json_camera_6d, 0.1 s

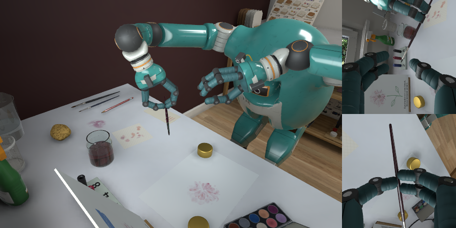R -14 -21 741, 42 77 49, 91 -37 -21, 0, tips 0 -10 129, 12 6 131, -12 8 131. L 96 -51 615, -90 38 21, 40 53 75, 32, tips 0 25 146, 12 -24 147, -12 -24 147. Base. Camera 536, 1 -84 -54
{"right": {"position": [-0.014, -0.021, 0.741], "rotation": [-0.020, -0.530, 0.848, 0.908, -0.365, -0.206], "gripper": 0.000, "thumb": [0.000, -0.010, 0.129], "index": [0.012, 0.006, 0.131], "middle": [-0.012, 0.008, 0.131]}, "left": {"position": [0.096, -0.051, 0.615], "rotation": [-0.177, -0.760, 0.626, 0.396, 0.527, 0.752], "gripper": 0.032, "thumb": [0.000, 0.025, 0.146], "index": [0.012, -0.024, 0.147], "middle": [-0.012, -0.024, 0.147]}, "base": [0.000, 0.000, 0.000]}

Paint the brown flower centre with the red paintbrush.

{"right": {"position": [-0.017, -0.037, 0.746], "rotation": [0.021, -0.550, 0.835, 0.878, -0.389, -0.279], "gripper": 0.000, "thumb": [0.000, -0.007, 0.128], "index": [0.012, 0.004, 0.130], "middle": [-0.012, 0.006, 0.130]}, "left": {"position": [0.068, -0.049, 0.644], "rotation": [-0.053, -0.619, 0.783, 0.470, 0.677, 0.567], "gripper": 0.032, "thumb": [0.000, 0.025, 0.146], "index": [0.012, -0.024, 0.147], "middle": [-0.012, -0.024, 0.147]}, "base": [0.000, 0.000, 0.000]}
